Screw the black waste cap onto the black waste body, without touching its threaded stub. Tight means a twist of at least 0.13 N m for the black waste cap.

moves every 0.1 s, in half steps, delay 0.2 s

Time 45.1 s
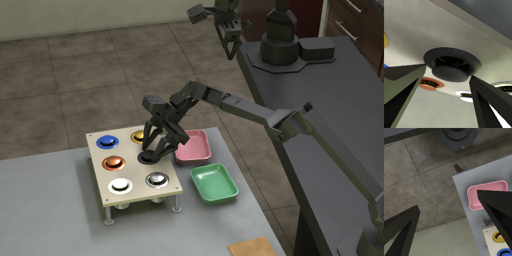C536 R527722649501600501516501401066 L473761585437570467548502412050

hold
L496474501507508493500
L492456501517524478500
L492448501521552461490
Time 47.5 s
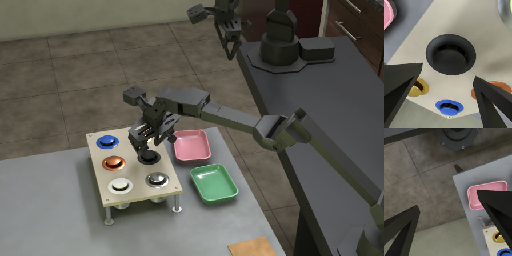C536 R527722649501600501516501401066 L473759586469593521440498420058

L497476496509370538500
L500476502501390551497
L501486508490416557500
L503498506481446550495
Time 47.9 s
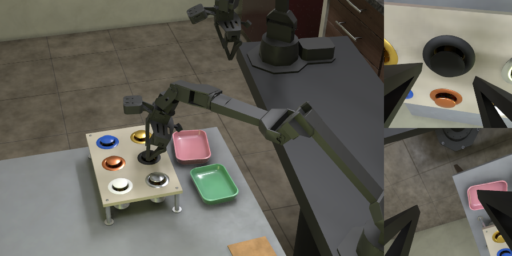C536 R527722649501600501516501401066 L473759584453588494517502401057

L499500504481468538500
L494488499486484526500
L490480497
hold
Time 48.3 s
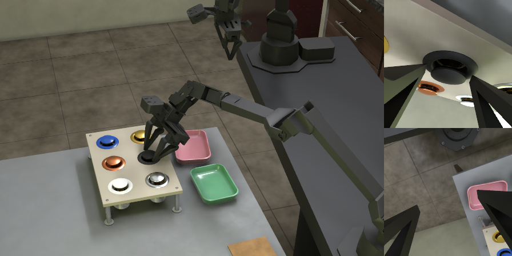C536 R527722649501600501516501401066 L474761586439573469547502412051

hold
L491482495501498504479
hold
hold
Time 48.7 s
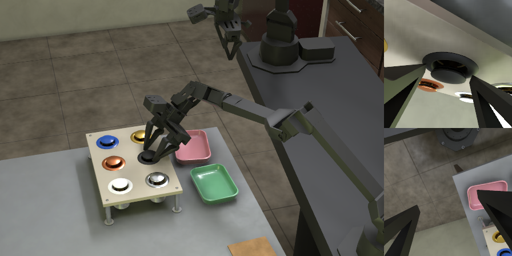C536 R527722649501600501516501401066 L474761586437570467548501412051

hold
L488472496509510493500
L486456496520532472500
L484448496523564453490
L484448496517596448500
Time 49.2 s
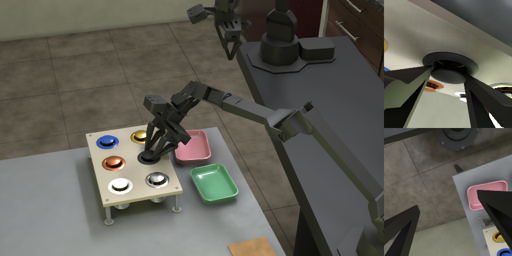C536 R527722649501600501516501401066 L474761586437571467547501412037

L484448498508618459500
L484446500501632474500
L488456500500636488500
L492478499503638496500
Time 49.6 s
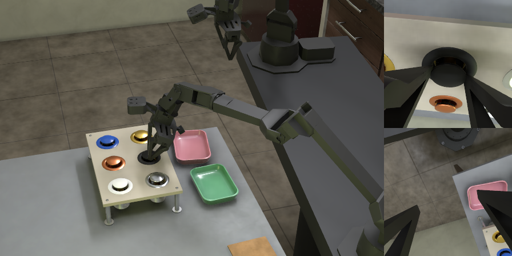C536 R527722649501600501516501401066 L474762585456590496499495400037

L496490499512636504500
L498492500525634511500
L498492500543620514500
L500492502561598512500
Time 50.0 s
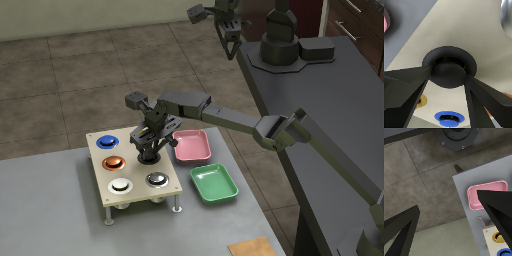C536 R527722649501600501516501401066 L474763585473593524423494436037

L500490502559568508508
L498488502542536504500
L492468501512504504521
L486438502481476508500
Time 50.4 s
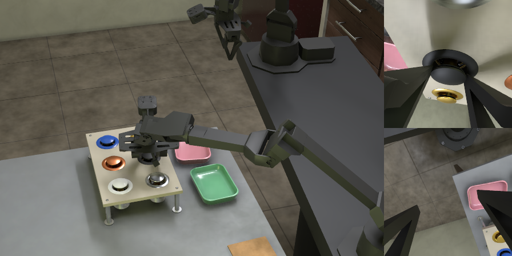C536 R527722649501600501516501401066 L475764585493581558400497493037

L487420510463444507500
L486404514457414506500
L486402512465386503500
L489418507482370500500
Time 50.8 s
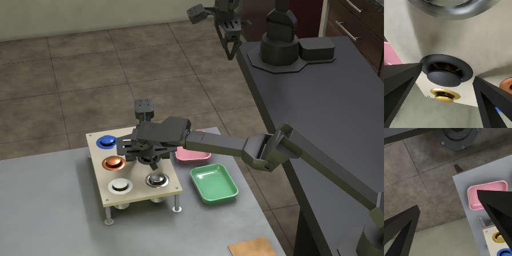C536 R527722649501600501516501401066 L474764584491584553401500484058

L492446499494362501500
L493472493501360504500
L493480491508362515500
L495478495510364530500
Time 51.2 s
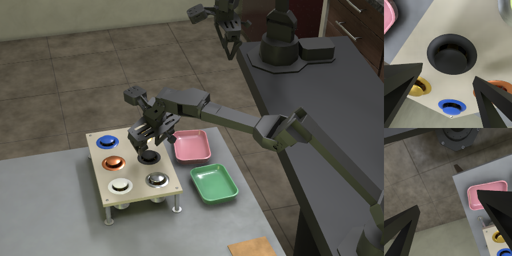C536 R527722649501600501516501401066 L473759586469593522438498422058

L498482502504378545497
L499488508494400558500
L503498510484428556494
L501496508482458546500
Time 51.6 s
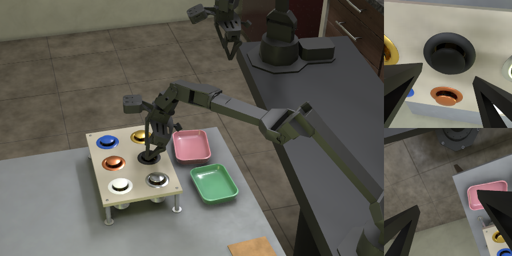C536 R527722649501600501516501401066 L472759584453588494517502401056

L496486503486480532500
hold
L492482497497496510500
hold
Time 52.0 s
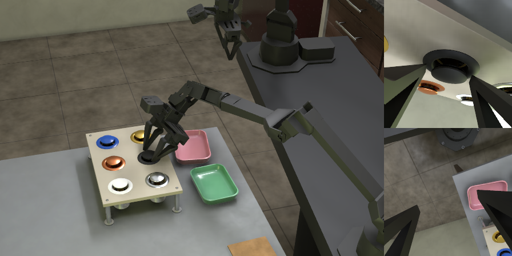C536 R527722649501600501516501401066 L474761585438572469547502412050

hold
L494484497501498504480
hold
hold
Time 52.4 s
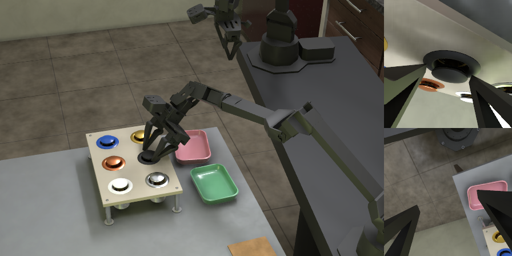C536 R527722649501600501516501401066 L474761586437570467548502412050

hold
L494472499506506497500
L494454503517520482490
L493442505523542467500
L489436507522566457500
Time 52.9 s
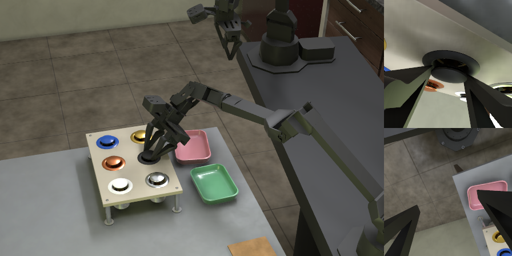C536 R527722649501600501516501401066 L474761585437570467548501412037

L489432509515586460500
L489432509508600471500
L491442509505606480500
L495464507500608486500
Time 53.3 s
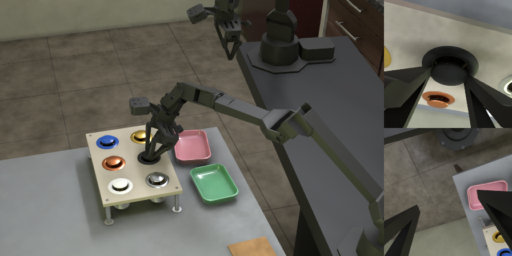C536 R527722649501600501516501401066 L473762585452587489517497401037

L497474506501608492500
L497476506502608498500
L497476506505612507500
L497478508513612512500
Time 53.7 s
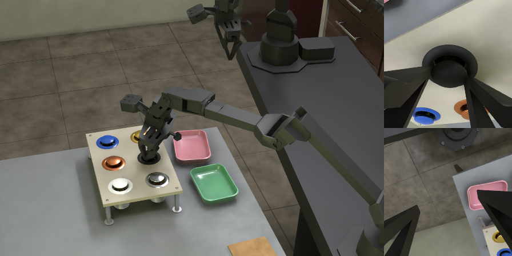C536 R527722649501600501516501401066 L474763585467594512454496411037

L499480506520604515500
L503486504527586512500
L506488503525560507500
L504488501518536504500
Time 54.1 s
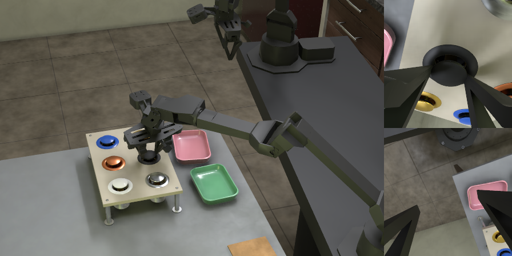C536 R527722649501600501516501401066 L474763586480592533410496456038

hold
hold
hold
L501486504502504502510
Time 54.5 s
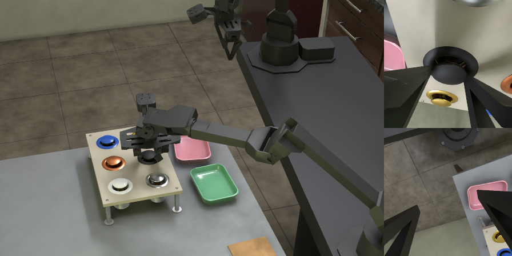C536 R527722649501600501516501401066 L475763585488587547402497480037

L501486504502504502509
hold
hold
L493468505499490504512
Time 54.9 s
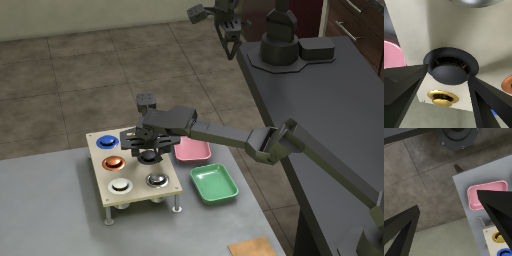C536 R527722649501600501516501401066 L475763585488587547402497481046

L484438502493472509500
L477416503488442511500
L477404507487410508500
L479402507493386507500
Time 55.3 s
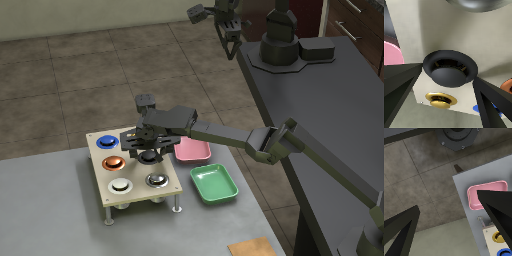C536 R527722649501600501516501401066 L475764585487589545403498476058

L489418509501374504500
L493440507507372509500
L494464501508370513500
L497476496509372523500
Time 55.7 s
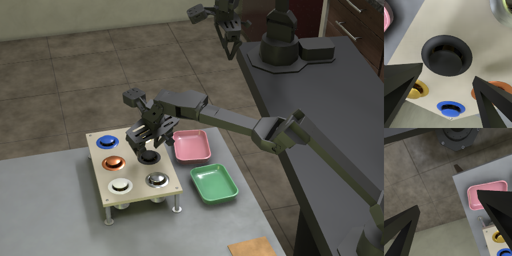C536 R527722649501600501516501401066 L472759585470593523435498424058

L497476496507376537500
L500482500500392548497
L503490504491418555497
L503498506483446550495
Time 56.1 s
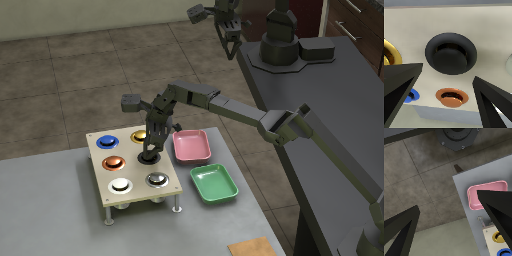C536 R527722649501600501516501401066 L472758584455589497508501400058

L501496504483470538500
L498496498485484524500
L495490495
hold
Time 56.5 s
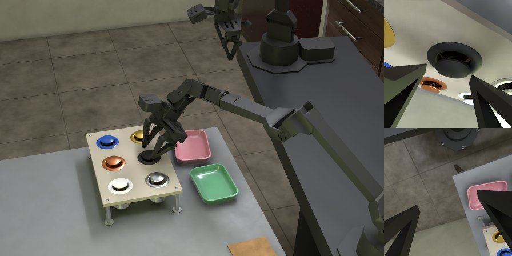C536 R527722649501600501516501401066 L473760586439574472546504411050

hold
L494482497501498504480
hold
hold
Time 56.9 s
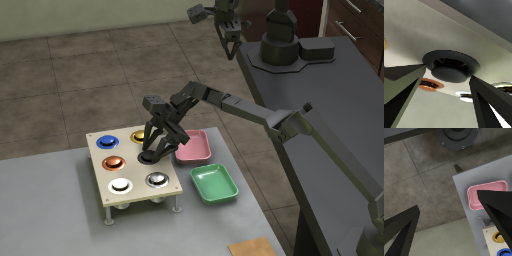C536 R527722649501600501516501401066 L474761585437570467548501412050

hold
L494472499506506497500
L494454503516518484490
L491444505522540469500
L489438507522564459500
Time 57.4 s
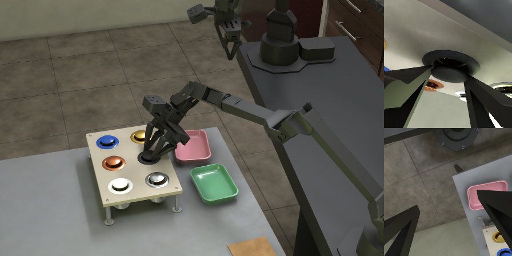C536 R527722649501600501516501401066 L474761585437570467548501412037

L489434509517576462500
L490432511512576473500
L490430511510560487500
hold
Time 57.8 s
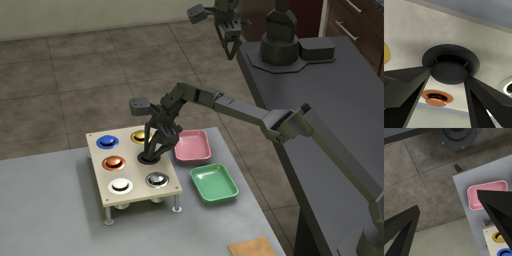C536 R527722649501600501516501401066 L473762585451586488522499402038

hold
hold
L491428509507508511529
hold
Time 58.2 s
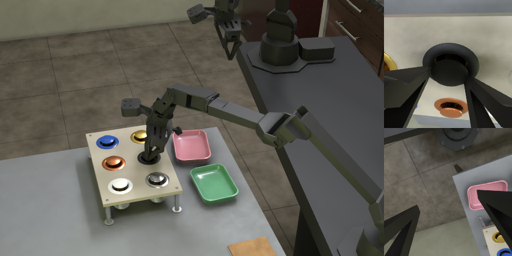C536 R527722649501600501516501401066 L473762585459591501499500400037

hold
hold
hold
L491428509
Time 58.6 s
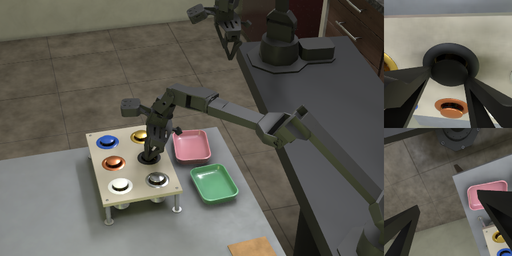C536 R527722649501600501516501401066 L473762585460591501498500400037

hold
hold
L497424506507498511500
L508410499507494509500
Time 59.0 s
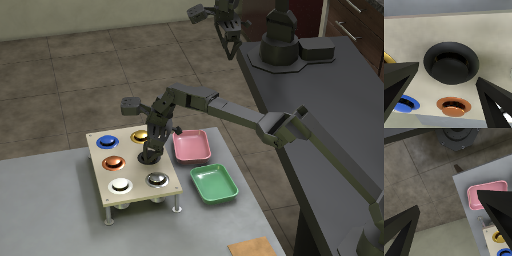C536 R527722649501600501516501401066 L473762585459591501495500400066

L521390491507492509500
L538370485
L547364478
L552372471505500511500
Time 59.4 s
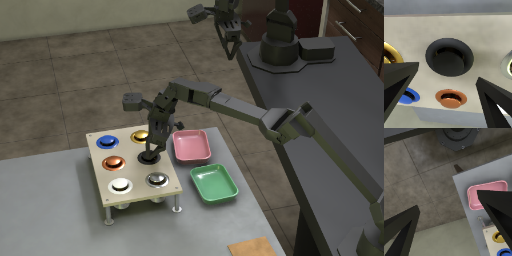C536 R527722649501600501516501401066 L475756584459591501499500400066

L550392470
L540414473
L529432482503500508500
hold
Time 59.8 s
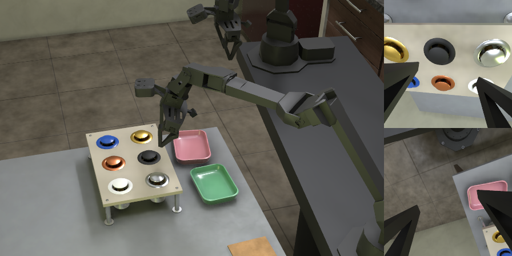C536 R527722649501600501516501401066 L483743580458591501499501400066

hold
hold
hold
hold
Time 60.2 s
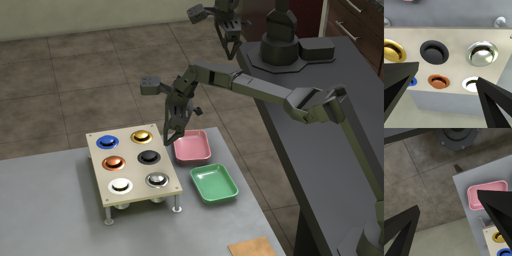C536 R527722649501600501516501401066 L486742578458591500499500400066

hold
hold
hold
hold
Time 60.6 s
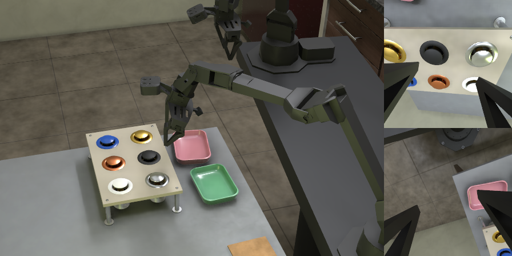C536 R527722649501600501516501401066 L486742578458591500499500400066

hold
hold
hold
hold
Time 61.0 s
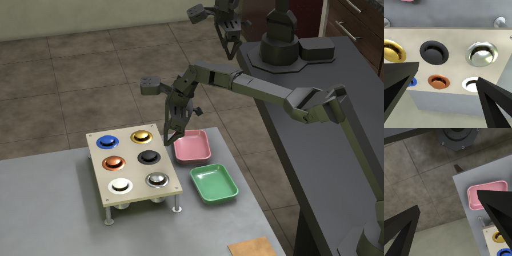C536 R527722649501600501516501401066 L486742578458591500499500400066

done
